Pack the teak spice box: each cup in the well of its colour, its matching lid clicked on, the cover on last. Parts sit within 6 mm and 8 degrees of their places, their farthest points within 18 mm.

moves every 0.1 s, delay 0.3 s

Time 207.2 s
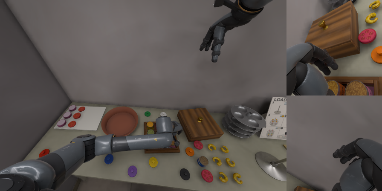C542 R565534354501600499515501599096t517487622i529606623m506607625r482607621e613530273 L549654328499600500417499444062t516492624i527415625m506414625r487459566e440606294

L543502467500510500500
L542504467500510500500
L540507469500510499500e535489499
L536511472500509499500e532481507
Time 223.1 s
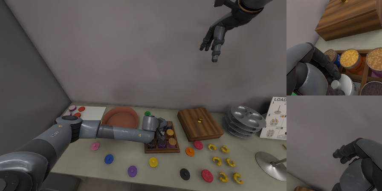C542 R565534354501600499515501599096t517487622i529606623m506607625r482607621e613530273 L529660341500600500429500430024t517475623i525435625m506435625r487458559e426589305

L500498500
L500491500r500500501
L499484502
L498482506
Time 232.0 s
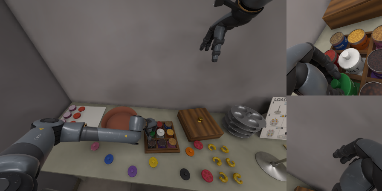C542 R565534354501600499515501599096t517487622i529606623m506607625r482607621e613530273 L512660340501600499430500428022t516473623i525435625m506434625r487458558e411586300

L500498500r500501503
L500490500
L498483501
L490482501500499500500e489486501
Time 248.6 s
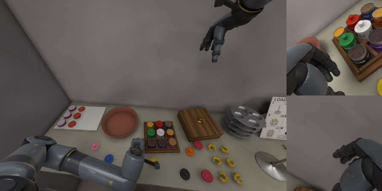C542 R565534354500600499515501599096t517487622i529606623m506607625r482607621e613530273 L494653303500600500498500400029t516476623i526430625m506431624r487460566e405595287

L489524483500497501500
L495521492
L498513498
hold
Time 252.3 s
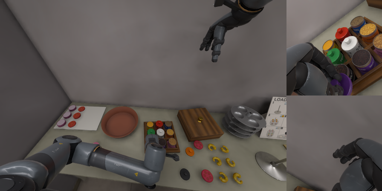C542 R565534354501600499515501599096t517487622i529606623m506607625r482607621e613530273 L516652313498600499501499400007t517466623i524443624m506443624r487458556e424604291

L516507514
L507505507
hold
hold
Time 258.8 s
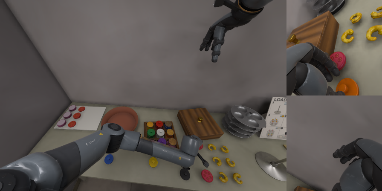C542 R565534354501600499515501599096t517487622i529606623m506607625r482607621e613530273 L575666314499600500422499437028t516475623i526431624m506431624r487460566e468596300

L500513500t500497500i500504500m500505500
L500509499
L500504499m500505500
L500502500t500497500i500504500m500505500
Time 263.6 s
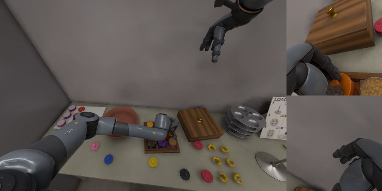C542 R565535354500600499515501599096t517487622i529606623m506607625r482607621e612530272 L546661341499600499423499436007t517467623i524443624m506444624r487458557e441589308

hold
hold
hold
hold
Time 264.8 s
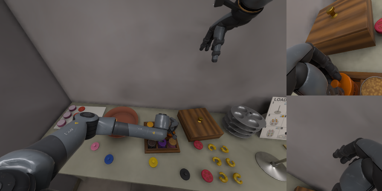C542 R565534354501600499515501599096t517487622i529606623m506607625r482607621e613530272 L546661342500600500423500436011t517469623i525441624m506443624r487458557e442589309

Lt500505500i501492500m500490500r500502506
L500499500t500501500m500496500r500501506
Li500500501r500501505
Lt500499501r500500503
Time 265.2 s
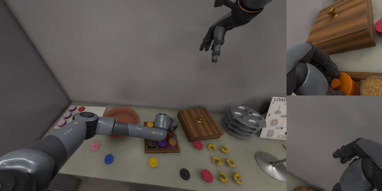C542 R565534354501600499515501599096t517487622i529606623m506607625r482607621e613530273 L546660342500600500423500436027t517475623i525433624m506432624r487459560e442589309

L500498500
L500491500e499492505
L500483499
L502483491500502500500
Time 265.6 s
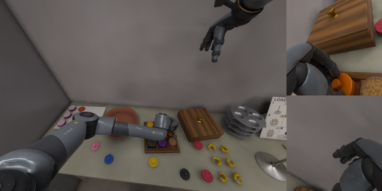C542 R565534354501600499515501599096t517487622i529606623m506607625r482607621e613530273 L546660342500600500423500436028t517476623i526431625m506431624r487460566e441589309

L504486480500504500500
L507491467500505500500
L509496455500507500500
L510499449500509500500e504506497
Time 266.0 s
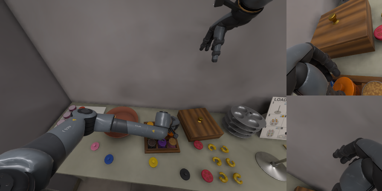C542 R565534354501600499515501599096t517487622i529606623m506607625r482607621e613530272 L547654339500600500422500438028t517475624i525431625m506431624r487460566e440586311

L510500447500509501500e506506497
L511501447499509501500e509509495
L511504447499509500500e511511494
L511508448500509500500e512512492
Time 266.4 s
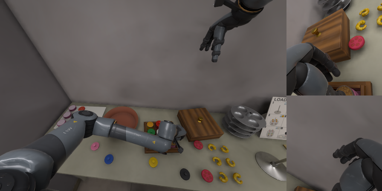C542 R565534354501600499515501599096t517487622i529606623m506607625r482607621e613530273 L550652320500600500415500447028t517475624i525431625m506431624r487460566e440587310

L510513451500508500500e513514490
L508518458500507500500e513514489
L506523468500505500500
L504523481499503500500
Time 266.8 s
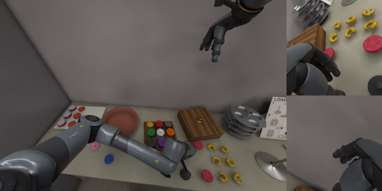C542 R565534354501600499515501599096t517487622i529606623m506607625r482607621e613530273 L555654297499600500409499459028t517475624i525431625m506431624r487460566e445592307

L502521491499502500500
L500512497
L499504499
L500500500
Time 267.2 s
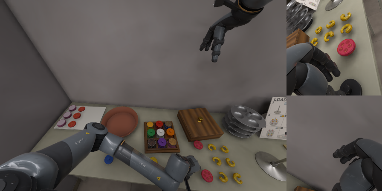C542 R565534354501600499515501599096t517487622i529606623m506607625r482607621e613530273 L557664285499600500406499465028t517475624i525431625m506431624r487460566e449598302

hold
L500501500t500497500i500503500m500502501
L500507500t500496499i500503499m500501500
L501513500t501489498i500506499m500504499r500500498
L501514500t500496500i500505500m500504500r500500501
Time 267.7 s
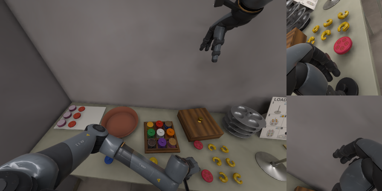C542 R565534354501600499515501599096t517487622i529606623m506607625r482607621e613530273 L558666284499600500406499465028t517475624i525431625m506431624r487460566e450599301

L500513500t500498500m500504500r500500501
L499509500t499499501i500504501m500504501
L500504500t499497500i500505500m500505500
L500502500i499506499m500505500
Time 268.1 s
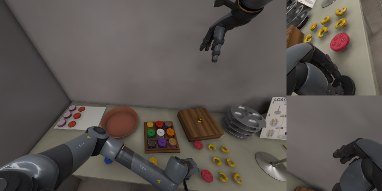C542 R565534354501600499515501599096t517487622i529606623m506607625r482607621e613530273 L558671285499600500406499465015t517468623i525437625m506435624r487460566e450601299

L500502500t500501500i500502499m500503500
Lt502490497i500505498m500504498r500500499
Lt503480493i499509497m500507496r500500497
L500501500t503473489i499512495m500510494
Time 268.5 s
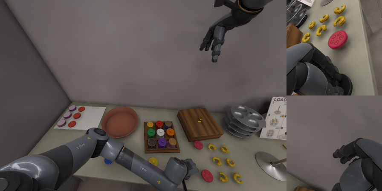C542 R565534354501600499515501599096t517487622i529606623m506607625r482607621e613530273 L558673284499600500406499465011t516468624i525442625m506439625r487460567e450602298

Lr500500497
Lt503477491i499512496m500511495r500500497
Lr500500497
L500499500r500500497
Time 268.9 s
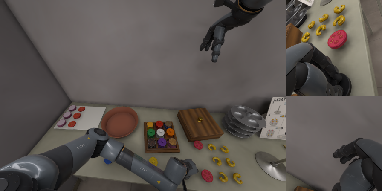C542 R565534354501600499515501599096t517487622i529606623m506607625r482607621e613530273 L558673285499600500406499465007t517465623i524443624m506440624r487460564e450602298

L499492501e499495506
L498482502r500499497e498491510
L495473505e493487512
L489469509e487484514
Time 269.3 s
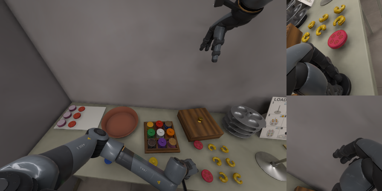C542 R565534354501600499515501599096t517487622i529606623m506607625r482607621e613530273 L558673285499600499406499465006t516464623i524444624m506440624r487460560e450602298

L482470516r500499498
L475474522
L468479528
L464485531
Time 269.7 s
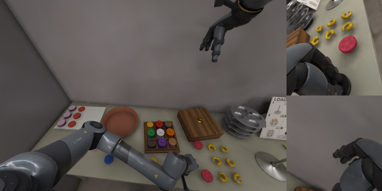C542 R565534354500600499515501599096t517487622i529606623m506607625r482607621e613530273 L554661288499600500406499465006t516464623i524444624m506440624r487459558e447597303

L462490533e461474507
L460494534e461472504
L460498535e463474500
L461500535e466475497
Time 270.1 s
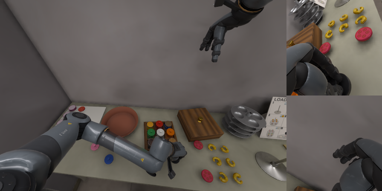C542 R565534354500600499515501599096t517487622i529606623m506607625r482607621e613530272 L540653300499600500406499465006t516464623i524444624m506440624r487458556e433588308

L463501533500501500500e470476496
L467502529e476480495
L474505522e484486496
L483507514e492493497
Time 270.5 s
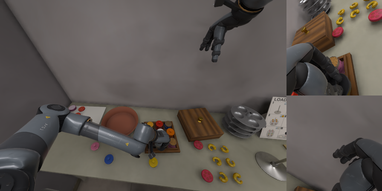C542 R565534354500600499515501599096t517487622i529606623m506607625r482607621e613530273 L523652315500600500406499465006t516464623i524444624m506440624r487458556e416577308

L492506507e498498499
hold
hold
hold
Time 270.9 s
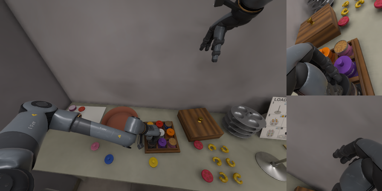C542 R565534354501600499515501599096t517487622i529606623m506607625r482607621e613530273 L513654324500600500406500466006t516464623i524444624m506440624r487458556e409571306

L500506498
L499513497499500499500
L499514498
L500511500
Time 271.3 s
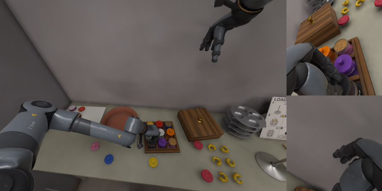C542 R565534354501600499515501599096t517487622i529606623m506607625r482607621e613530273 L513655324500600500406500466006t516464623i524444624m506440624r487458556e409570306

L500512500
L500513500
L499513500
L499516500
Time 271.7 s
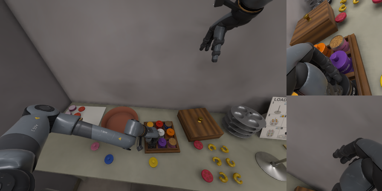C542 R565534354501600499515501599096t517487622i529606623m506607625r482607621e613530273 L513660323500600499406500466006t516464623i524444624m506440624r487458556e409574305

L499510500
L498504500
L499499500
L499495500
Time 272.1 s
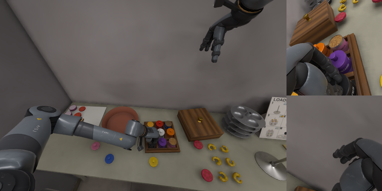C542 R565534354501600500515500599096t517487622i529606623m506607625r482607621e614530274 L514661325501600499406500466006t516464623i524444624m506440624r487458556e411576307

hold
L499496499
hold
hold
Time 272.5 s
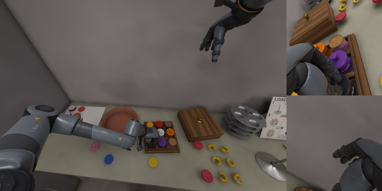C542 R565534354500600499515501599096t517487622i529606623m506607625r482607621e613530272 L513660323500600498406500466006t516464623i524444624m506440624r487458556e409574305

hold
hold
hold
L499502500t502482494i499509497m500508497r500499500
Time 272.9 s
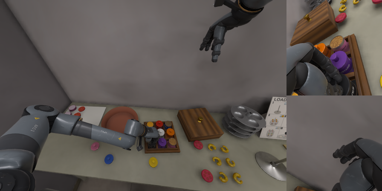C542 R565534354501600499515501599096t517487622i529606623m506607625r482607621e613530273 L513659323500600499406500466006t516464623i524444624m506440624r487458556e409574305

L499505500t501494498i500503499m500503499r500499500
Lt500501500i500499500m500499500r500501500
Lt500501500i500499500r500501500
L499499500t500501500i500498500m500498500
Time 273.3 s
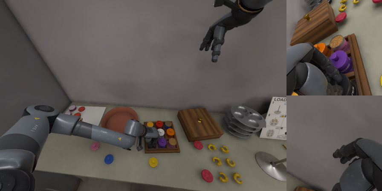C542 R565534354501600499515501599096t517487622i529606623m506607625r482607621e613530273 L513660324500600499406500466007t516465623i524444624m506440624r486457556e409574305

Lt500502500i500498500m500498500
L500498500t500505500i501492500m500494500r500500502
L500498499t501508500i501487500m500491500r500501505
Li501490500r500502506
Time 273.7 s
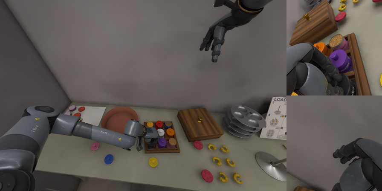C542 R565534354501600499515501599096t517487622i529606623m506607625r482607621e613530273 L512660323500600499406500466011t516467623i525442625m506437624r487458556e409575305

Li500496500m500498500r500501506
Lr500500505
Lm500502500r500500504
L500498500
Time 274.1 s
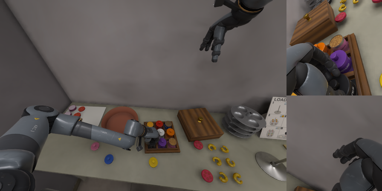C542 R565534354501600499515501599096t517487622i529606623m506607625r482607621e613530273 L512660323500600499406500466029t517475623i526430625m506429625r487460562e409575305

L500490500
L499483500
L493482499500498500500
L486485496500496500500e485488494
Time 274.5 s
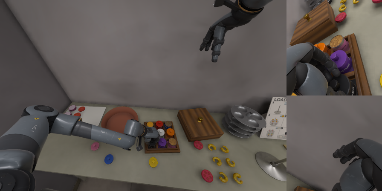C542 R565534354501600499515501599096t517487622i529606623m506607625r482607621e613530273 L512659323500600499406500466028t517475623i526431625m506431624r487460566e409574305

L472491491500493500500
L459497487500490500500
L451500485500488500500
L448501484500487500500
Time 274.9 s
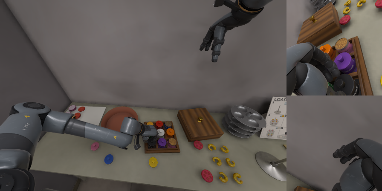C542 R565534354500600499515501599096t517487622i529606623m506607625r482607621e613530272 L508652322501600499408500462028t517475623i526431625m506431624r487460566e404569304

L447501484500486501500
L447501484500486501500
L448502484500487500500
L449505485500487500500e482472463
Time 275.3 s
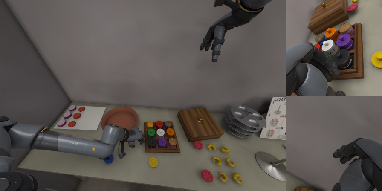C542 R565534354501600499515501599096t517487622i529606623m506607625r482607621e613530273 L487652316501600499416500446028t517475623i526431625m506431624r487460567e389567289

L449509485500487501500
L450513486500487501500
L458519487500489500500
L467524490499492500500
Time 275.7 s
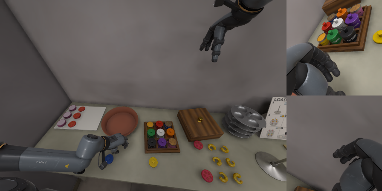C542 R565534354500600499515501599096t517487622i529606623m506607625r482607621e613530273 L464653309500600500429500430028t517475623i526431625m506431624r487460567e377557270

L480524494499495500500
L490521497500497500500
L497513499
hold
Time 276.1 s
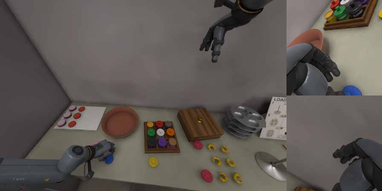C542 R565534354501600499515501599096t517487622i529606623m506607625r482607621e613530273 L447662304499600499440498420028t517476623i526431625m506431624r487460567e374551260

hold
hold
L499506499
L499512499t500495499i500503499m500503499r500500499
L500514499t500499500i500502500m500502500r500500501
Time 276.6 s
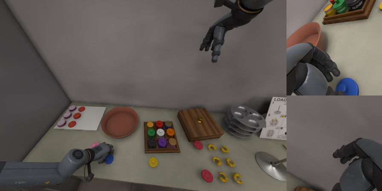C542 R565534354501600499515501599096t517487622i529606623m506607625r482607621e613530273 L446666303499600499441499419028t517476623i526431625m506431624r487460567e374555259

L500513499t500497500i500504500m500504500
L500509500t500498501m500504501r500500501
L500504500i500504500m500504500
L501502500t500497500i500504500m500505500
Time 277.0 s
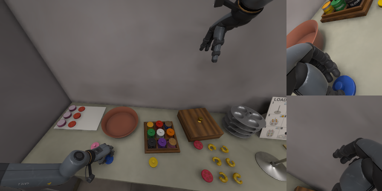C542 R565534354501600499515501599096t517487622i529606623m506607625r482607621e613530273 L445670303499600499441499419024t517473623i525433624m506433624r487460566e374559259

Lt500496500i500504500m500505500
L500501500t500496500i500505500m500505500
Lt500496500i500505500m500505500
Lt500501500i500505500m500501500
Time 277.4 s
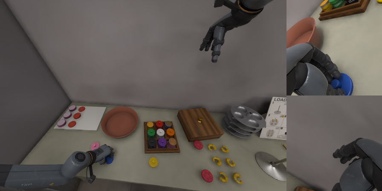C542 R565534354501600499515501599096t517487622i529606623m506607625r482607621e613530273 L445673303499600499441499419018t517471624i525437625m506437625r487460567e374562259

Lt500495498i500502499m500503498r500500499
Lt501485495i500506497m500507496r500500497
Lt503475491i499509496m500511495
Lt503474491i499511496m500511495r500500497
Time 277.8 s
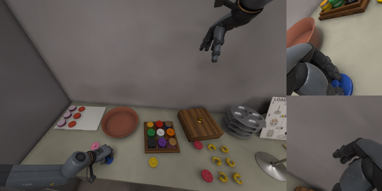C542 R565534354501600499515501599096t517487622i529606623m506607625r482607621e613530273 L446673303499600499441499419011t517469624i525441625m506441625r487460567e375562259

Lt503476491m500511495r500500497
L500499500r500500497
L500491500i499512495m500512494r500500497
L501481501r500500497
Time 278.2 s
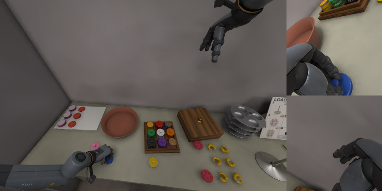C542 R565534354501600499515501599096t517487622i529606623m506607625r482607621e613530273 L445673303499600499441499419007t517466623i525442624m506442624r487460564e375562258

L506472503
L512467506500501500500r500499497
L519468510
L525472514500502500500
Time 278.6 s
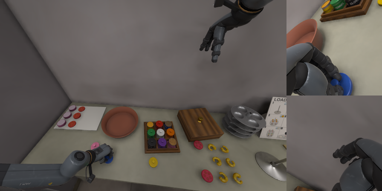C542 R565534354501600499515501599096t517487622i529606623m506607625r482607621e613530273 L446669303499600499441499419007t517466623i524442624m506442624r487460560e374558259

L532477518500503500500t502477491r500499499
L538482521500503500500e507515525
L542487523500503500500e512523532
L545491524500503500500e516528535
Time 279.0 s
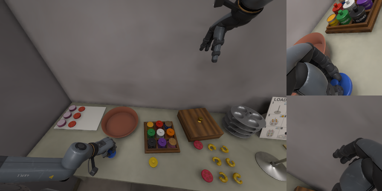C542 R565534354501600499515500599096t517487622i529606623m506607625r482607621e613530273 L453656307499600499440499420007t517466623i524442624m506443624r487459557e375552262

L547495525500504500500e521529538
L546498525500504500500
L546499525500503500500
L546500525501503500500
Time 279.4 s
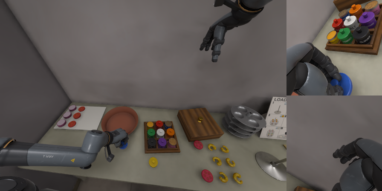C542 R565534354501600499515500599096t517487622i529606623m506607625r482607621e613530273 L472650317500600499436499423007t517466623i524442624m506443624r487458557e380561275

L547499526501504500500
L546499525500504500500e538513533
L546499525500503500500e540509531
L546500525501503500500e541508527
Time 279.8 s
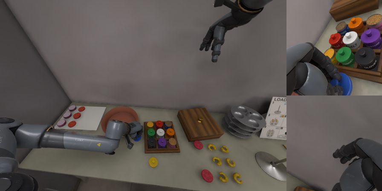C542 R565534354501600499515500599096t517487622i529606623m506607625r482607621e613530273 L492650328499600499432499427007t517466623i524442624m506443624r487458557e392572291

L546500525501503499500e542506524
L546500525501503499500e543504521
L546500525501504500500e545504518
L545502525500504500500e546503514
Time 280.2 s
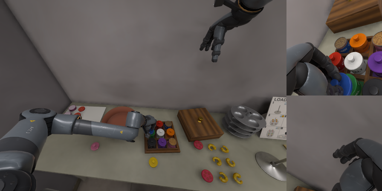C542 R565534354501600499515501599096t517487622i529606623m506607625r482607621e613530273 L512650340499600499428498431007t517466623i524442624m506443624r487458557e410577305

L543504524500503499500e545502510
L538506521501502499500e541502506
L527509515501502499500
L516510510
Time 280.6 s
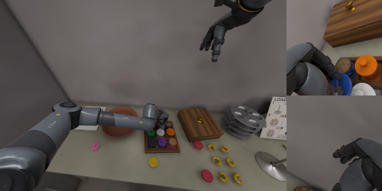C542 R565534354501600499515501599096t517487622i529606623m506607625r482607621e613530273 L532650351499600499424498435007t517466623i524442624m506443624r487458557e430578313

L506507505
hold
hold
hold
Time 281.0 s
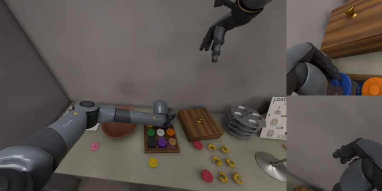C542 R565534354501600499515501599096t517487622i529606623m506607625r482607621e613530273 L545654358499600499422499437007t517466623i524442624m506443624r487458557e444579314

L500507501499500501500
L501514501
L501514500
L500512500
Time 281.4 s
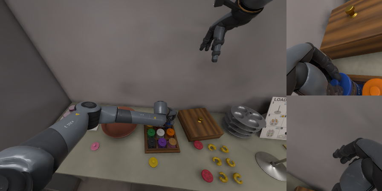C542 R565534354501600499515501599096t517487622i529606623m506607625r482607621e613530273 L546654358500600500422500437007t517466623i524442624m506443624r487458557e445580314

L499513500
L499516500
L499519499t504476490m500510495r500499499
L499522500
